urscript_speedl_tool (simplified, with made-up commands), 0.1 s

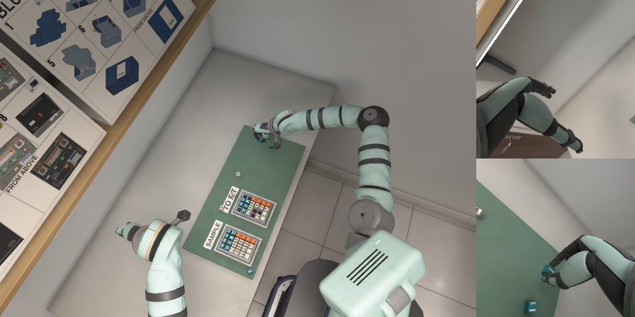R 61 1193 706, 1 100 0, -86 1 51, 5, tips 13 27 105, 13 51 106, 6 37 59. L -244 811 204, 0 100 0, 92 0 -40, 81, tips 13 10 103, 18 -89 104, 3 -90 105. Base. Camera 2113, -2 89 46, 100 3 0

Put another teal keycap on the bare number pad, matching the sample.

right: speedl(in_tool([0.108, -0.015, 0.000, 0.00, 0.00, -1.49]), a=5)
right: rq_move(255)
right: set_thumb([0.000, 0.000, 0.000])
right: set_index([0.000, 0.000, 0.000])
right: set_middle([0.000, 0.000, 0.000])
left: speedl(in_tool([0.000, 0.000, 0.000, 0.00, 0.00, 0.00]), a=5)
left: rq_move(0)
left: set_thumb([0.000, 0.000, 0.000])
left: set_index([0.000, 0.000, 0.000])
left: set_middle([0.000, 0.000, 0.000])
set_base([0.000, 0.000, 0.00])
